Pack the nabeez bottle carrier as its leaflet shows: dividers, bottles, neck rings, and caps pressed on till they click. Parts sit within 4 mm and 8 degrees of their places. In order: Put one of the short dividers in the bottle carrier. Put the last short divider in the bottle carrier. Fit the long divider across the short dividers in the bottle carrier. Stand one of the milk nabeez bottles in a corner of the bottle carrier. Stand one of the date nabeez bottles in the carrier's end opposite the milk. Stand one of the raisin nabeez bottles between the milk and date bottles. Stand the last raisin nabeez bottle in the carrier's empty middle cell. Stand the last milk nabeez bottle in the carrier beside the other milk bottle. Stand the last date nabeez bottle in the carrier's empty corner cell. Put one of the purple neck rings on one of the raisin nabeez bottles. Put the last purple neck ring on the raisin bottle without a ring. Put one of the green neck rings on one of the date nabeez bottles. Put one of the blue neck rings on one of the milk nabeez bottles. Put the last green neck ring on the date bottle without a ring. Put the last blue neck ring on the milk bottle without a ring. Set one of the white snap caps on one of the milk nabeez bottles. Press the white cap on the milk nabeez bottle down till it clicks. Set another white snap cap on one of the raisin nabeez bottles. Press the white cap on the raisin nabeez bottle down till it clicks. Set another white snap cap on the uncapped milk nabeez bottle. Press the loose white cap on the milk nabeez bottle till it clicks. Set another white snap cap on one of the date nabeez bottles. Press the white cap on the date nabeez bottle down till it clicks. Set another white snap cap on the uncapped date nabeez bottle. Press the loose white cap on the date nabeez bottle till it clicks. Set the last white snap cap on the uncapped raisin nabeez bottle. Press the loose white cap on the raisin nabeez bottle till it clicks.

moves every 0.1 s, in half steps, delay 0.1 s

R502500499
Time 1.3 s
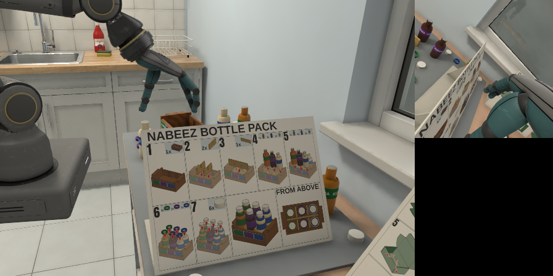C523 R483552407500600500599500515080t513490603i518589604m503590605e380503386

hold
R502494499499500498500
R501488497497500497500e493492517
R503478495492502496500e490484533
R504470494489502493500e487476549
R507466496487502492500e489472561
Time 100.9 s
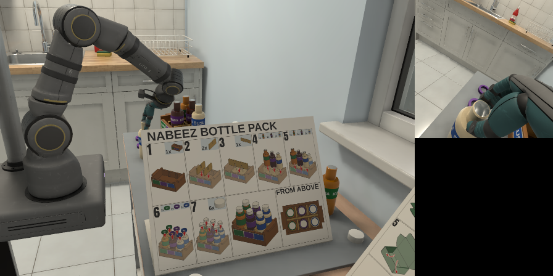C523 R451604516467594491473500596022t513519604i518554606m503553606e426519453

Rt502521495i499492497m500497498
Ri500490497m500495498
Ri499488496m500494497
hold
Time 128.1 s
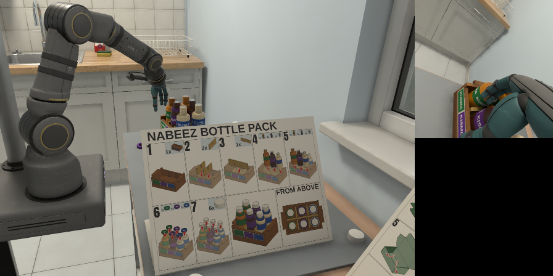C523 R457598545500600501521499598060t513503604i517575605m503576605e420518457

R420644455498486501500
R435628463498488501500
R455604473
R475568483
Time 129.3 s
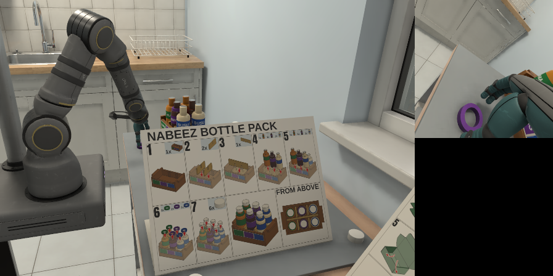C523 R443628537500600500512500599057t513505604i517574605m503575605e432523458

R502522499t500505500i500495500m500495500
R500514500t500505500i500495500m500495500
Ri500495500m500495500
Rt499504500i500495500m500495500
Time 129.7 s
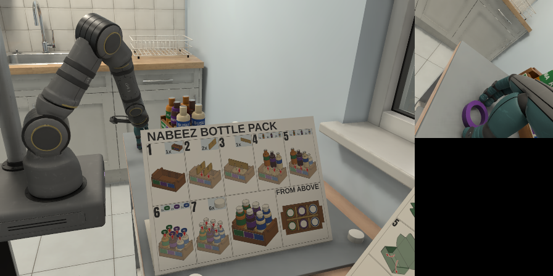C523 R443631537500600500511500599044t513511604i517568605m503568605e436525459

Rt499504500i500495500m500495500
Rt500504500i500495500m500495500
Rt500499500i501500500m500495500
Rm500497500
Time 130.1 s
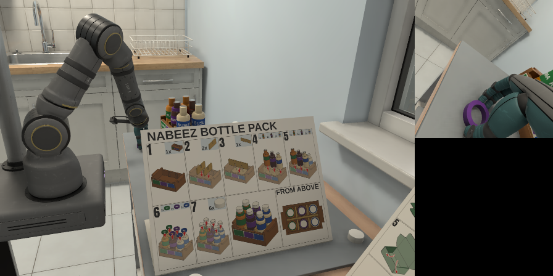C523 R443631537500600501511499599038t512513605i517563605m503563606e437526459

R501500497t500507499i500496499m500498499
Rt501516498i500491499m500497499
R502496499t501513498i499493499m500498499
R506476500t501513498i500493499m500497499
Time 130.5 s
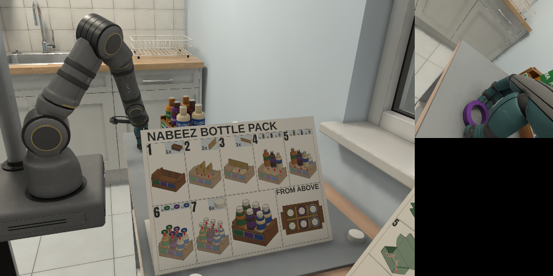C523 R443631537500600501511499599036t513514604i518563605m503562605e437526459

R515448506500502500500t501513498i499492499m500496499
R532412513500504500500
R548382524500506500500i500491499
R561360532501508502500t500514498i500490498
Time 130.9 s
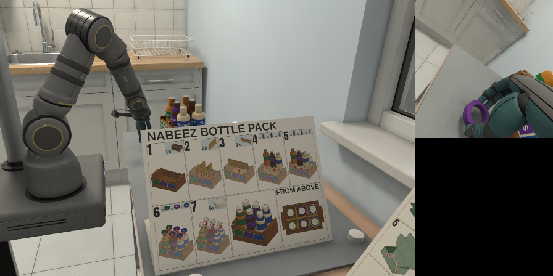C523 R445623538500600500512500599035t513515604i517563605m503563605e431523458

R571348535501510502500m501495499
R578350539500512500500
R588356542500512500500t501515497
R601376549499514498500t502516497
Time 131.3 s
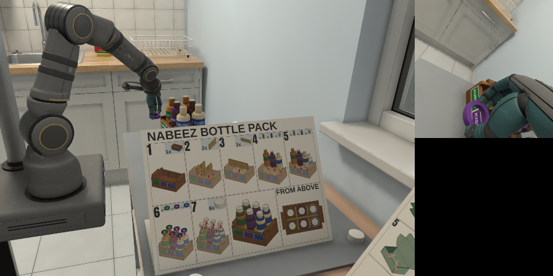C523 R456601544500600501517499599035t512514605i518562605m504562605e421518457

R610398552500516500500i499490498
R607432551500514500500
R598460548500514500500t502518496i499489497m500494498
R596484548500512500500t502519496
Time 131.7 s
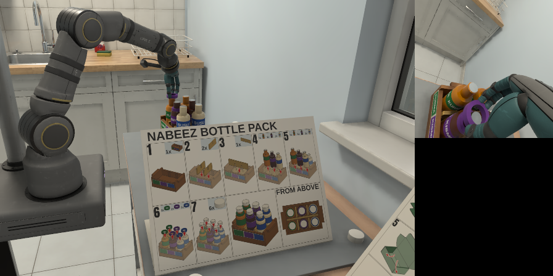C523 R472585552499600500525500597035t512514605i518562605m504562605e425521461

R599502549501514497500
R581522541
R555534526502508499500
R527530512502504499500
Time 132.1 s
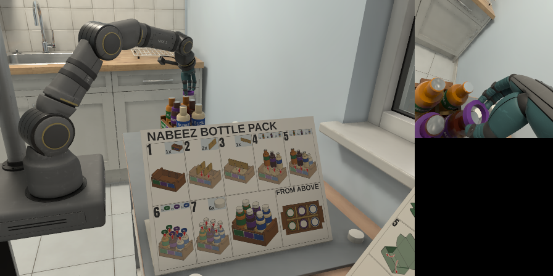C523 R486586559500600500531500595035t513515605i518562605m503562605e434529470

hold
hold
hold
hold
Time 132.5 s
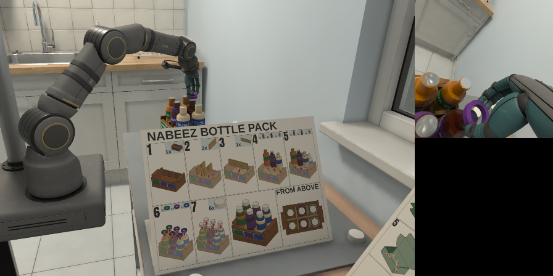C523 R488589561500600500532500595035t513515605i518562605m503562605e436532473

hold
R501504497
R501508497499500503500
R503518497
R502524499
R502532499e498506507
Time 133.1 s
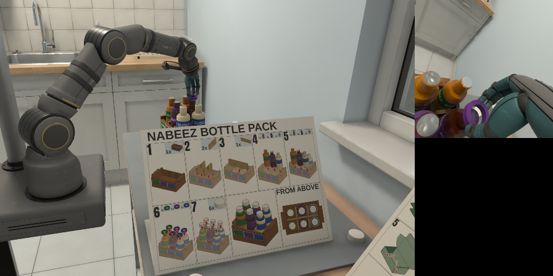C523 R488590560499600500532500595035t513515605i518562605m503562605e436533473

R501538497
R501538497
R501534497
R499526498
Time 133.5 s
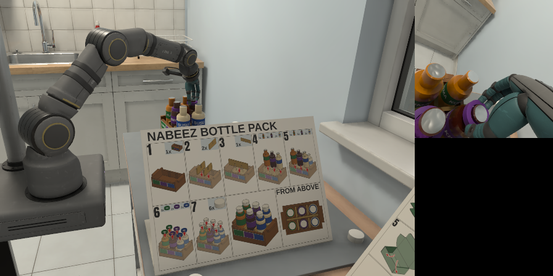C523 R489596561499600500532501595035t513515605i518562605m503562605e436534474

R499518498
hold
hold
Rt500518496m500495499
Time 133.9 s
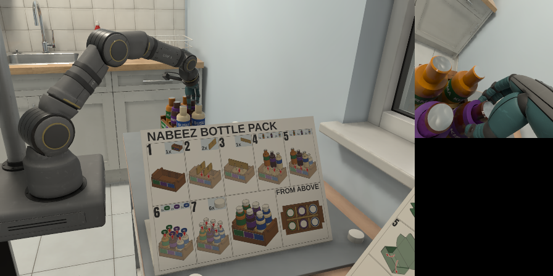C523 R489599561499600500532500595035t513515605i518562605m503562605e437534474

hold
hold
Rt501509498i500494499m500497499
Rt501500500i500499500m500499500
